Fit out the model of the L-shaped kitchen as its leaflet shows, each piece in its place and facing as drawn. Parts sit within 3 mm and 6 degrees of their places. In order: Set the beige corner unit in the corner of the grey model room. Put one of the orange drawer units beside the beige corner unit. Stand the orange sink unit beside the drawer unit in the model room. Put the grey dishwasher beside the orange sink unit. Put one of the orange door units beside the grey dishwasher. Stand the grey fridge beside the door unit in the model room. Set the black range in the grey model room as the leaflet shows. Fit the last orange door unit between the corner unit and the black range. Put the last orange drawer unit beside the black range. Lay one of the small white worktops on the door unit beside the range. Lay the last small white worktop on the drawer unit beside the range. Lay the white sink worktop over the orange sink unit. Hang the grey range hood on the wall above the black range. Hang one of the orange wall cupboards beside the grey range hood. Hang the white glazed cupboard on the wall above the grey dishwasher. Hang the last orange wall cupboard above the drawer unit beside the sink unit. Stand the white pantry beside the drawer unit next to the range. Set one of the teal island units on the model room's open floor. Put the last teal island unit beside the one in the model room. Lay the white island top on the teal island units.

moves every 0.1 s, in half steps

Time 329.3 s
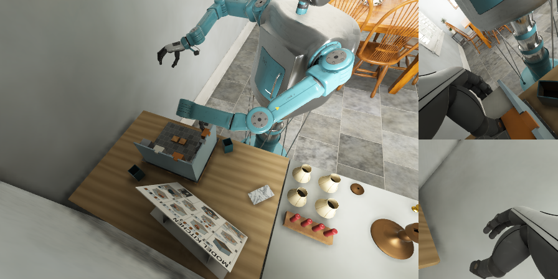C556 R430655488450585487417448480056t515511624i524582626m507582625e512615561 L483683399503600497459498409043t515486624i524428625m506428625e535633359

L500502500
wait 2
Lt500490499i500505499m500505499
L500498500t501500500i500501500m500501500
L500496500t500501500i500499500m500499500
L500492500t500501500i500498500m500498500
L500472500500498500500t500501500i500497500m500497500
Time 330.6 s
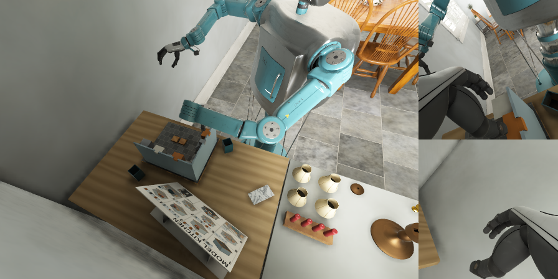C556 R430655488450585487417448480056t515511624i524582626m507582625e512615561 L484669389503600505491505401057t515490625i524418625m507418625e543633346

L507482422516434501500
L507486425516434504500
L508486426516436504500
L508486426514436506500
L508486429511434508500
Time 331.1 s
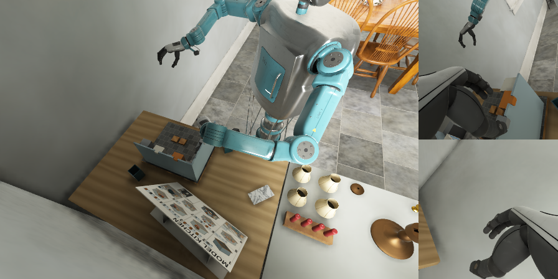C556 R430655488450585487417448480056t515511624i524582626m507582625e512615561 L485665369493598518548519415056t515489625i524418625m507418625e566637329

L508488432511434511500
L510488434511436511500e592490464
L508488432510436513500
L508488432507436513500
L507486434506434514500
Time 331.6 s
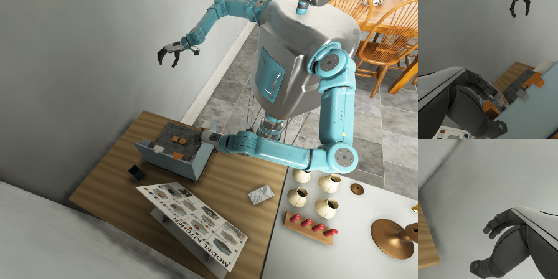C556 R430655488450585487417448480056t515511624i524582626m507582625e512615561 L487661351471595516585533459056t515489625i524418625m506418625e590634320

L507486434504434516500
L508486432501436516500
L508486429499436516500e534528514
L507484425499434516500
L507484417496434516500
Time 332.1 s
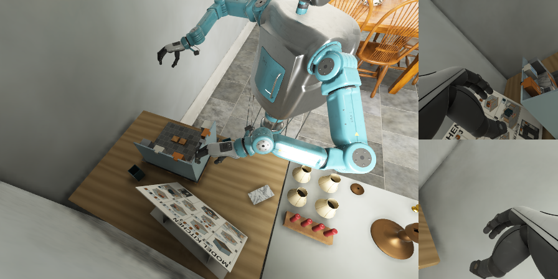C556 R430655488450585487417448480056t515511624i524582626m507582625e512614561 L488657331455589494588546513056t515489625i524418625m506418625e602638322

L505484415494438514500
L504490445497460508500
L501498479
L501502496500496500500
L500502500
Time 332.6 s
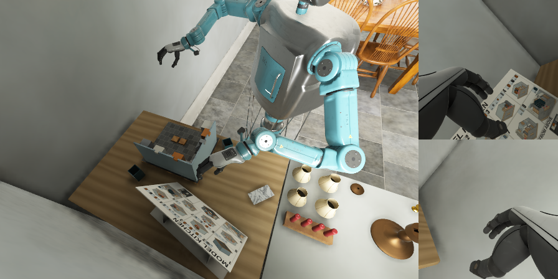C556 R430655488450585487417448480056t515511624i524582626m507582625e512614561 L489654319452585479577552536056t515489625i524418625m506418625e601645326

hold
hold
hold
B500499502
B501496508
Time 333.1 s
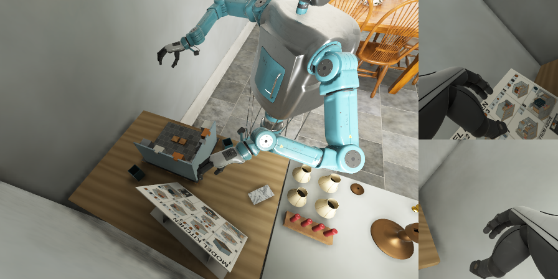C556 R429655487450585487417448480056t515511624i524582626m507582625e512614561 L490654319453585478577552537056t515489625i524418625m506418625e601645326

B502492517
B504487527
B505483536
B506480543
B507476550
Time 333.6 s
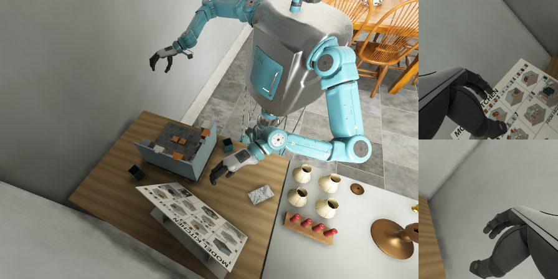C556 R420655473452585480420448469056t515511624i524582626m507582625e495615558 L502654314456585473572552546056t515489625i524418625m506418625e610645335

B508473557
B509470563
B510468568
B511467572
B512465575
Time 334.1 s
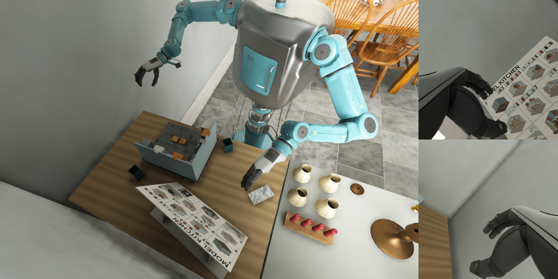C556 R407655443459585468431448449056t515511624i524582626m507582625e459614544 L528654310464585462557552563056t515489625i524418625m506418625e626645357

B512464577
B512464578
B512464578
B512464577
B512465575
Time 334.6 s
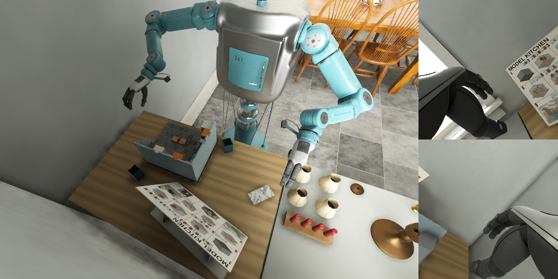C556 R403655404470585458450448431056t515511624i524582626m507582625e422614517 L558654314477585453535552578056t515489625i524418625m506418625e638645389

B511466572
B510468568
B509471563
B508473557
B507476550
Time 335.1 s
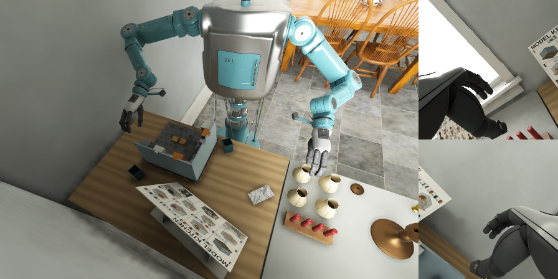C556 R408655373482585451468448421056t515511624i524582626m507582625e398614485 L580654324490585449515552584056t515489625i524418625m506418625e640645417

B506480543
B505484535
B504488526
B502492518
B501496509
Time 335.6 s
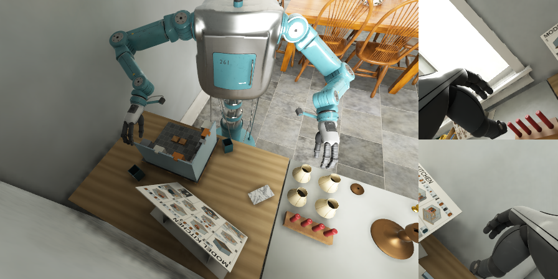C556 R413655360487585450477448418056t515511624i524582626m507582625e390615468 L590654330496585448506552585056t515489625i524418625m506418625e638645431

hold
hold
hold
hold
R484490482504502493500t500497500i500503500m500503500
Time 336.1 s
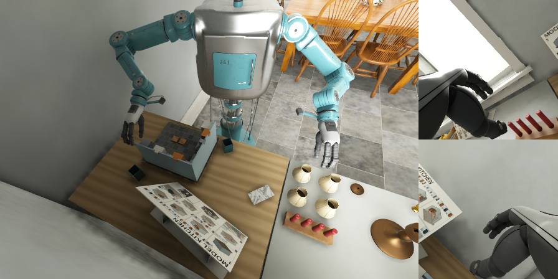C556 R413655360487586450477449417056t515511624i524582626m507582625e389614468 L590654330496585448506552585056t515489625i524418625m506418625e638645431

R462482465507506484500t500493500i500506500m500507500
R424486463514512472500t500494500
R390494478520516458500
R376496500521520448500
R384502517520522443500
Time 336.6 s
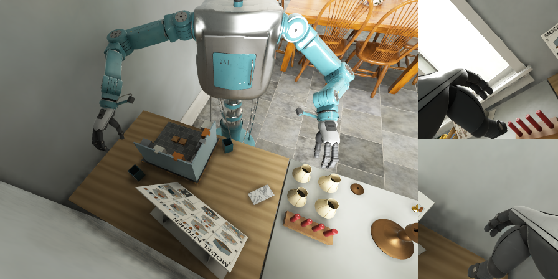C556 R389653355513592464451474416068t515505624i524588626m507589625e389611466 L590654330496585448506552585056t515489625i524418625m506418625e638645431

R421546520517520443500
R459594513513518448500
R487628504510514465500
R503634497506508483500e515544470
R513634496e518546465
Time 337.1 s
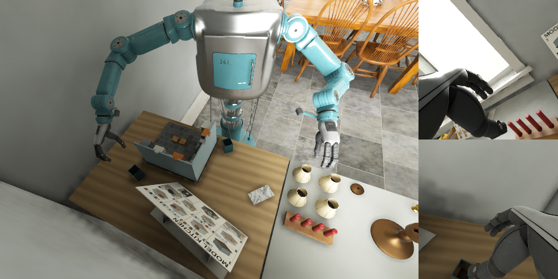C556 R383680357539587469438500422068t515505624i524588626m507589625e391617461 L590654330496585448506552585056t515489625i524418625m506418625e638645431

R516632493e525554463
R517620491e530560462
R514602491e534558466
R508562494e523536477
R503524497
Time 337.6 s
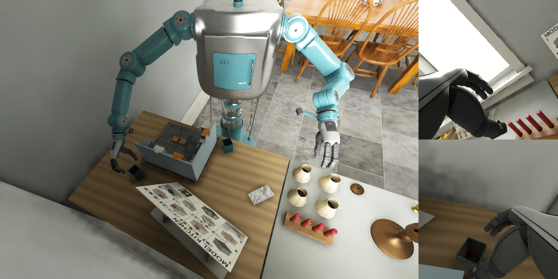C556 R386705356539587469437500422068t515505624i524588626m507589625e398631452 L590655330496585448506552585056t515489625i524418625m506418625e638645431

hold
hold
hold
hold
R500498500
hold
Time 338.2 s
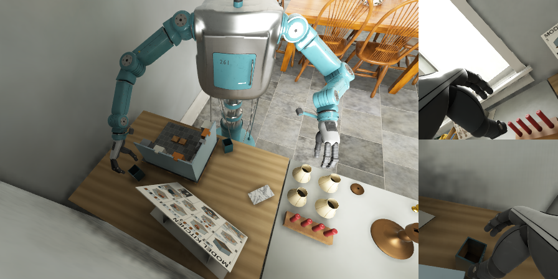C556 R386705355539587469437500422068t515505624i524588626m507589625e398631452 L590654330496585448506552585056t515489625i524418625m506418625e638645431

R500498500
hold
hold
hold
R507526496t500506500i500496500m500495500
R513548490
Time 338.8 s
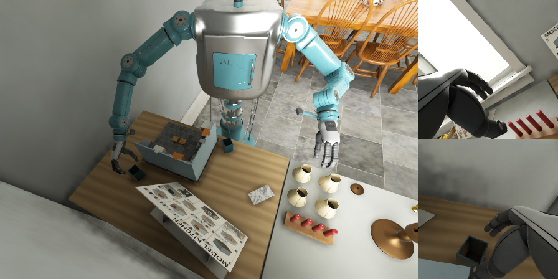C556 R387708355539587469438500422064t515508624i524586626m507586625e399632451 L590654330496585448506552585056t515489625i524418625m506418625e638645431

R514550489t500506500m500495500
R511538491t500505500i500496500m500495500
R506522497t500504500i500496500m500495500
Rt500504500i500496500m500495500
Rt500504500i500495500m500495500
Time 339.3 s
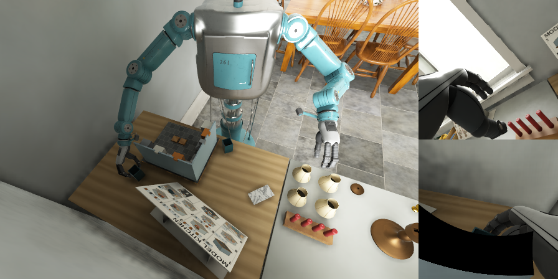C556 R389715353539587469437500422050t515515624i524580626m507579625e405639447 L590654330496585448506552585056t515489625i524418625m506418625e638645431

Rt500504500i500495500m500495500
Rt500504500i500495500m500495500
R500500500t500499500i500494500m499500500
Ri500499500m500499500
Rt500507499i499497499m500497499
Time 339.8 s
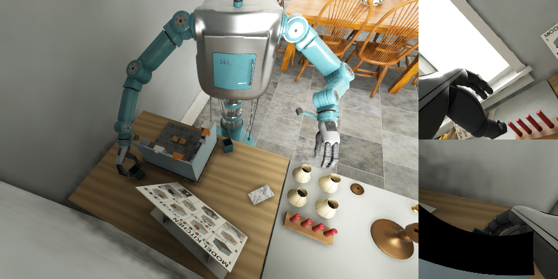C556 R389715353539587469437500422047t515514624i524575626m506576625e405639447 L590654330496585448506552585056t515489625i524418625m506418625e638645431

Rt501514498i499495499m500494498
Rt501518497i499493498m500492498
Ri499493499
Ri499492499
R500494500m499492498
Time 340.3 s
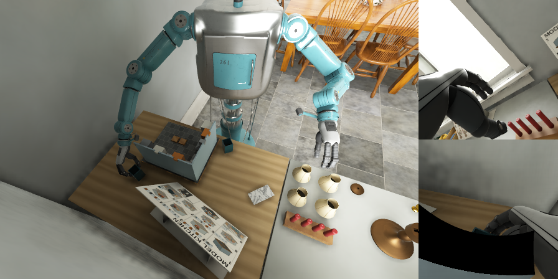C556 R389715353539587469437500422043t515517624i524575625m507575625e405639447 L590654330496585448506552585056t515489625i524418625m506418625e638645431

R500470497
R500440497
R506410500
R514388503
R531380503499504499500
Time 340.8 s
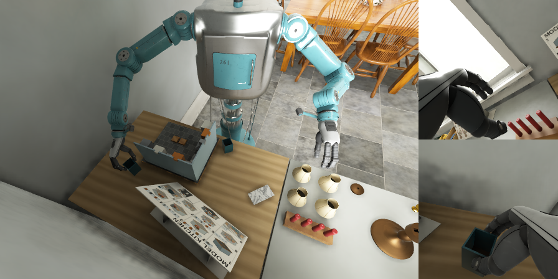C556 R391693353538587469437500422043t515517624i523575625m506575625e396626453 L590654330496585448506552585056t515489625i524418625m506418625e638645431

R548380503499508499500e472446537
R561384501501516499500e480454528
R566386501501522499500e487464516
R572390501499526499500
R579392500499528499500
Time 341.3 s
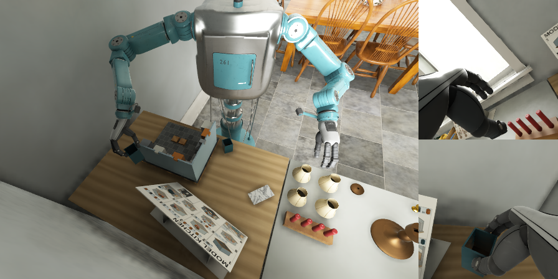C556 R407663353532587461424499435043t515517624i523575625m506575625e391615459 L590654330496585448506552585056t515489625i524418625m506418625e638645431

R592404501500528500500
R603418501501524499500
R615446501501516499500
R623474501e534504429
R626500501e541508428
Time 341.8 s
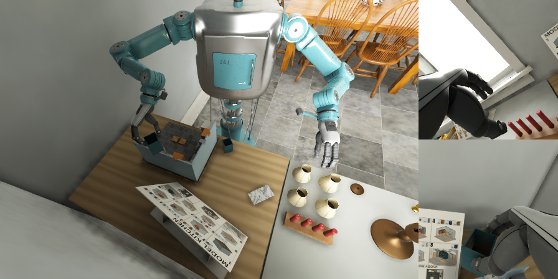C556 R436647354526586457415499448043t515517624i523575625m506575625e397614445 L590654330496585448506552585056t515489625i524418625m506418625e638645431

R615512501e545514432
R571514500
R525506500
hold
hold
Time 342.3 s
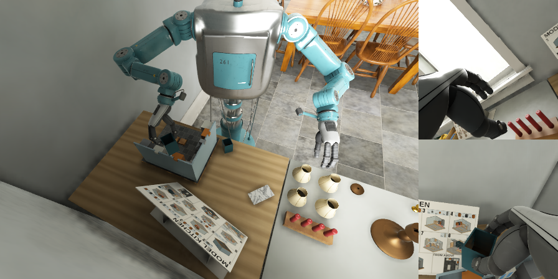C556 R449649354526587457415500448043t515517624i523575625m506575625e403616435 L590654330496585448506552585056t515489625i524418625m506418625e638645431

B500500499
B500502494
B499506484
B499510472
B499513461
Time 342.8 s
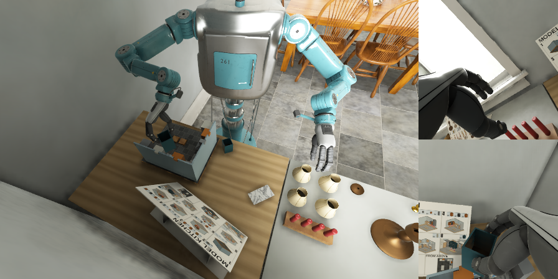C556 R444649359523587456412500453043t515517624i523575625m506575625e403616441 L583654326492585449511552585056t515489625i524418625m506418625e638645425

B499517451
B498520443
B498522436
B499523431
B499525427
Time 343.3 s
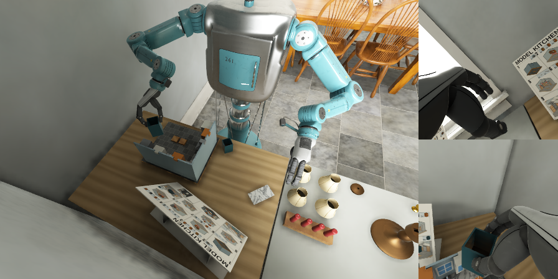C556 R429649380512587451403500476043t515517624i523575625m506575625e409616468 L556654314480585452531552579056t515489625i524418625m506418625e633645399

R499502499t500516497m500492498 B499526425
B499525425
B499524427
B498524430
B498522435
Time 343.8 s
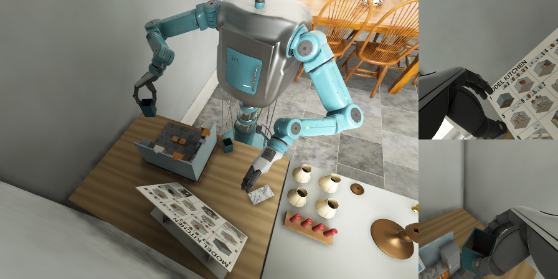C556 R418649408498587450400500504043t514517624i523575625m506575625e424616499 L521654310468586460553552567056t515489625i524418625m506418625e619645369

B499519443
B499517451
B499514460
B499510471
B499506482
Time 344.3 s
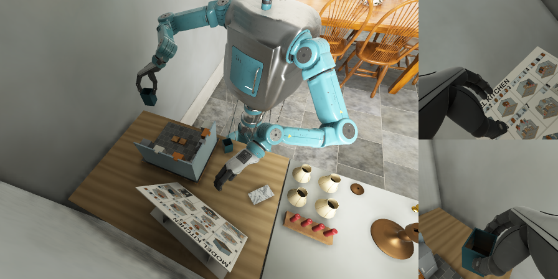C556 R416649425490587451402500520043t514517624i523575625m506575625e438616516 L502654311461585465563552558056t515489625i524418625m506418625e607645352

hold
hold
hold
hold
hold
R510524493500502500500
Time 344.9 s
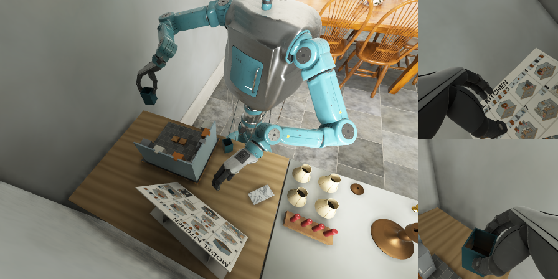C556 R415649426490587451402500520043t514517624i523575625m506575625e439616517 L502654311461585465563552558056t515489625i524418625m506418625e606645352

R520552483500504500500
R530576473500508500500
R535588470500510500500
R538594467500512500500e514550449
R538596467500512500500e518548448
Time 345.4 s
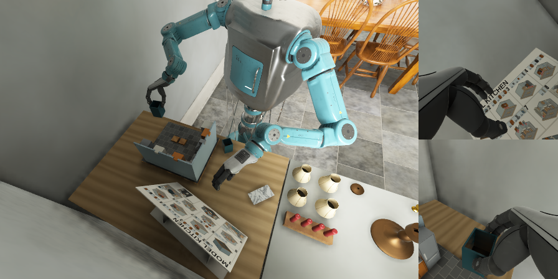C556 R423669419486587452404500528043t514517624i523575625m506575625e441627507 L502654311461585465563552558056t515489625i524418625m506418625e606645351

R538596467500512500500e524552448
R538596470500512500500e530556448
R537596469500512500500e534554449
R537596469500510500500e538552450
R532590473500508500500e538546456
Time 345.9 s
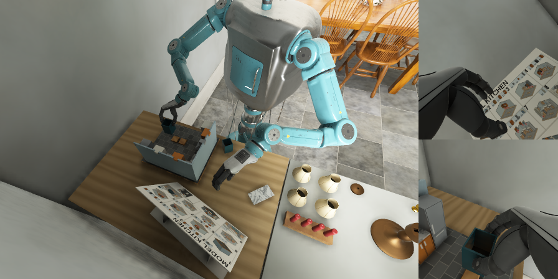C556 R433695411481587454407500538043t514517624i523575625m506575625e449642493 L501654311461585465563552558056t515489625i524418625m506418625e606645351

R525580480500506500500e537538466
R514548489e521522482
hold
hold
hold
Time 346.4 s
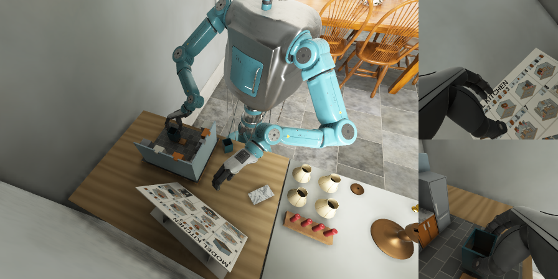C556 R436706408480587454408500540043t514517624i523575625m506575625e454647488 L501654311461585465563552558056t515489625i524418625m506418625e606645351

R496504501497500500500
R494510503496502501500t502516498i500492499
R496514504497502500500
R500512503
R500512500
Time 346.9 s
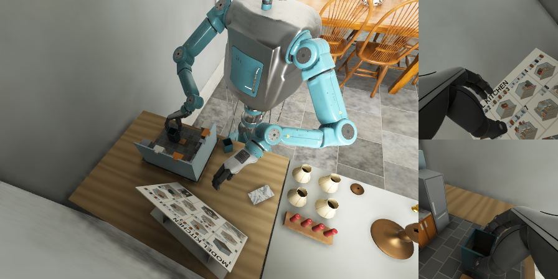C556 R435708408480586453409501541043t515517624i524575626m506575625e455648489 L501654311461585465563552558056t515489625i524418625m506418625e606645351

R500512500
hold
hold
hold
Rt501508499i500496499m500496499 L493508516501510499500t500494500i500506500m500506500
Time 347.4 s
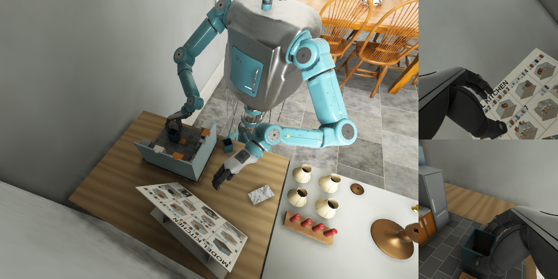C556 R435710408480586453409501541043t515517624i524575626m506575625e455649489 L502654311461585465563552558056t515489625i524418625m506418625e606645351

R500498500t500501500i500499500m500499500 L486518534504522499500t500488500i500511500m500511500
Rt500499500i500501500m500501500 L478538551507540496500t500488500i500512500m500512500
R500492503t500499500i500502500m500502500 L475558562510554493500t500489500i500511500m500511500
R503472508t500499500i500503500m500503500 L476564567511560491500t500497500i500505500m500505500
R506448514501496501500t500498500i500503500m500503500 L482560567511562491500t500496500i500503500m500503500
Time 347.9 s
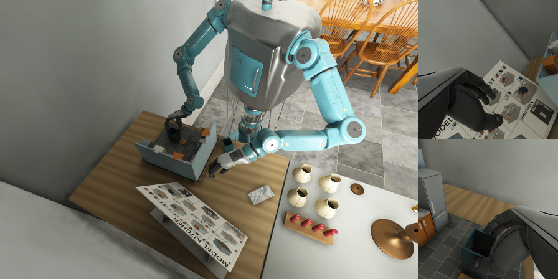C556 R436707409480586453409501541048t515515624i524577626m506577625e454648490 L496666326457589487583545533028t515475625i524433626m506432625e609638348

R500424517504488501500t500495500i500506500m500505500e468462524 L492550562510558493500t500497499i500502499m500502499
R493410516508480503500t500497500e460448528 L502542555508554491500t500491498i499505499m500505499
R473406530511474508500i500503500e456440547 L506538557507554490500t500497500i500501500m500501500
R451412552514468511500e455432576 L507536564506560489500t500494499i500503500m500502500
R432420571517462517500e461426602 L510534572506564489500t500503501i500498501m500498501
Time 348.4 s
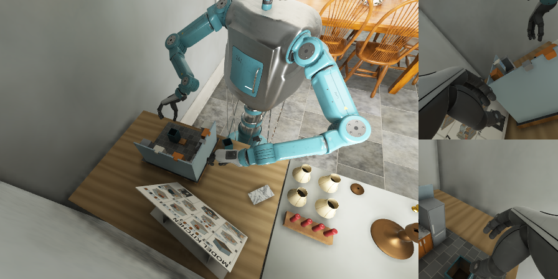C556 R431685417483588456403493522056t515511624i524582626m506582625e444634502 L496678343466593514593536489019t515469624i524436625m506435625e604632344

R424426577517460523500e475426613 L514532573503564489500
R424432579518458530500e490432615 L520532573501564487500
R422436581521458535500e505436615 L523530573500564486500
R422438581524460538500e517444607 L524530578497562486500
R422440581524464541500e527450600 L526532579496562487500t500501500
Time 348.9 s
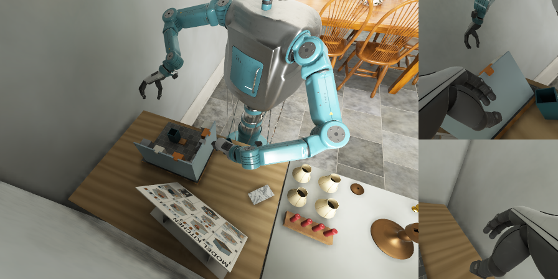C556 R410666439473590466408465481056t515511624i524582626m506582625e442616532 L503687364490595528574526438023t515472624i523434626m506434626e592639345

R425442581523466540500 L529536582496562487500
R428444578523470537500 L530540586494562486500
R446458557517480528500 L526552573493554490500
R475482526 L517566548494542494500
R494496503 L510554521497526494500
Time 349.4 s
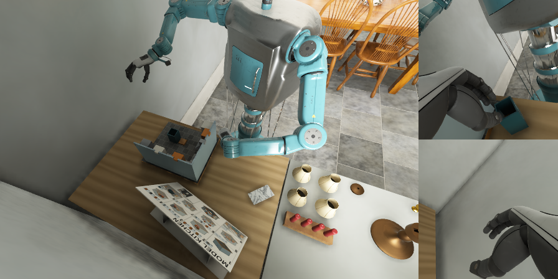C556 R394655456455585473427448455056t515511624i524582626m506582625e450609549 L510700383513597522536516408024t515473624i523434626m506434626e579646349

L504526507
hold
R501500501
Lt500499500i500502500m500501500
L501516499t500495500i500506500m500506500
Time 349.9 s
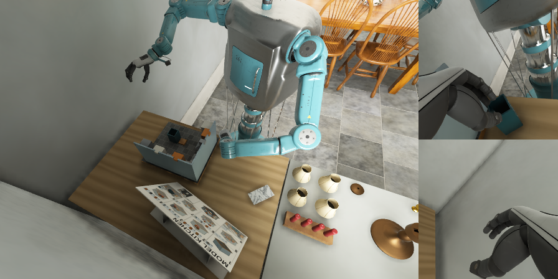C556 R394654455455585473427448456056t515511624i524582626m506582625e450609549 L511703384515597521532515407023t515473624i523434626m506434626e577647350

L506540500499502501500
L507550501t500495500i500506500m500506500
L506544503t500495500i500506500m500506500
L504528501t500496500i500506500m500506500
Lt500495500i500507500m500506500
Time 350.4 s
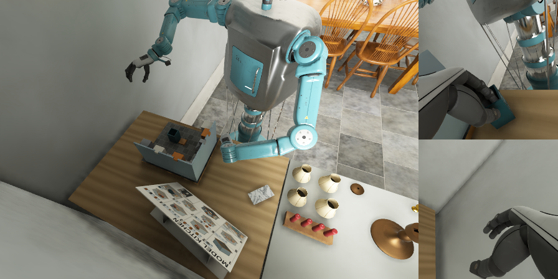C556 R394655455455585473427448456056t515511624i524582626m506582625e450609549 L512713384515597521531515406007t515465625i524444626m506443626e577650352

Lt500495500i500506499m500506499
Lt500495500
Lt500498499i500503499m500501499
Lt500493497i499504498m499503498
Lt501488495i498507497m499505497
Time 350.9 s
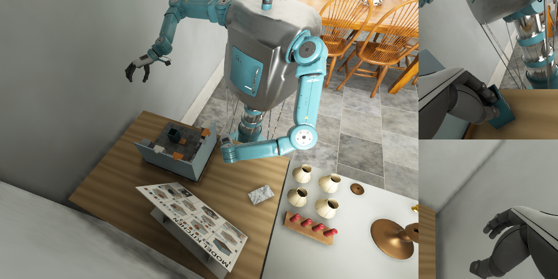C556 R394654455455585473427448456056t515511624i524582626m506582625e450609549 L512713384515597520531515406000t515463625i524448626m506447625e577650353

Lt501486495i498507497m499506497
hold
Lt502488496m500506497
hold
hold
L500472500
